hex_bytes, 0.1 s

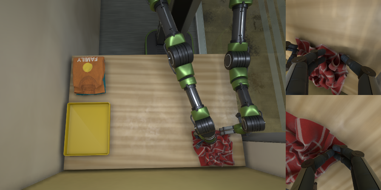R 335 1059 -2, -5 100 -2, -74 -2 67, 0, tips 0 -6 143, 12 6 145, -12 6 145. L 491 1065 23, -41 90 -14, 91 41 -2, 38, tips 0 28 145, 12 -27 147, -12 -27 147. Base. Camera 1093, 1 97 22, 100 -1 0

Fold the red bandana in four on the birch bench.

8077FC80182A80E802FFF8008477E88007CB7F18007CA7F0800800800800800800AC2800800800800800800800800800800800800
